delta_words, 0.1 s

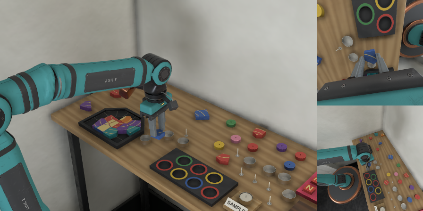R -32 911 1285, 1 100 0, -61 0 -79, 34. Camera 992, -2 54 84, 100 3 0

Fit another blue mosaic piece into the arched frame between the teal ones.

R left 68 down 8 away 38 cw 3 close 10
